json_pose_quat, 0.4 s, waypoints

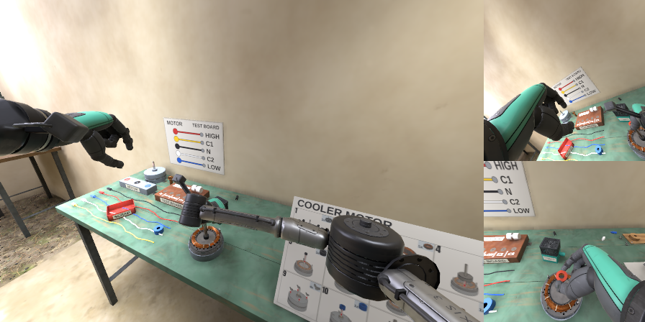R 637 71 962, 44 37 -82, 64 -77 0, 11, tips 15 28 124, 15 64 126, 7 44 70, -10 41 62, -21 40 56. L 517 217 1240, 56 -10 -82, -81 14 -57, 19, tips 15 -23 124, 15 -71 125, 7 -43 74, -10 -41 66, -21 -39 60. Base. Camera 137 -8 1368, 93 -9 -37, -9 -100 1
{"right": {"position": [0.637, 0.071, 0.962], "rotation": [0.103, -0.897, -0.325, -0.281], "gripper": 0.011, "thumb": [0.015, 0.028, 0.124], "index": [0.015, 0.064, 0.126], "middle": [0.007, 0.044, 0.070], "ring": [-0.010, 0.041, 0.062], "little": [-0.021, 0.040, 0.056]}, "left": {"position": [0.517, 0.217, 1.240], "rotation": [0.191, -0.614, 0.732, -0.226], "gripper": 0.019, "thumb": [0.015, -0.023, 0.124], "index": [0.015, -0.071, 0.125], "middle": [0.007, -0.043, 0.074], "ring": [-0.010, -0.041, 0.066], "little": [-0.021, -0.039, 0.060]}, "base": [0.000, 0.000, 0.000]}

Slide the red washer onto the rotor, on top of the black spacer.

{"right": {"position": [0.638, 0.071, 0.952], "rotation": [0.105, -0.895, -0.329, -0.282], "gripper": 0.000, "thumb": [0.015, 0.034, 0.123], "index": [0.016, 0.058, 0.125], "middle": [0.007, 0.044, 0.068], "ring": [-0.010, 0.041, 0.060], "little": [-0.021, 0.041, 0.055]}, "left": {"position": [0.516, 0.216, 1.240], "gripper": 0.018, "thumb": [0.015, -0.024, 0.124], "index": [0.015, -0.070, 0.125], "middle": [0.007, -0.044, 0.074], "ring": [-0.010, -0.041, 0.065]}}
